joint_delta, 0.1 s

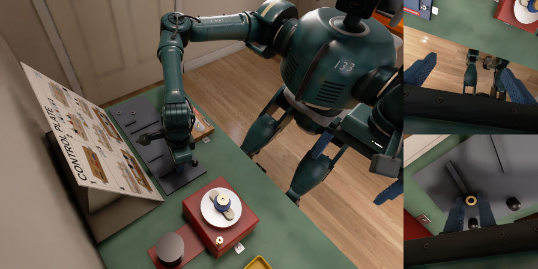R joints 96 27 -103 84 -83 81 -103, 517 -121 22, 0 0 -100, -37 -93 0, 23. L joints 149 42 -123 97 -48 97 -135, 403 223 295, 0 0 -100, 0 -100 0, 110. Torso joints 255. Base. Camera 762 209 678, -45 -44 -78, -74 67 5

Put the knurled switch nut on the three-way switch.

R500500500500500500500477
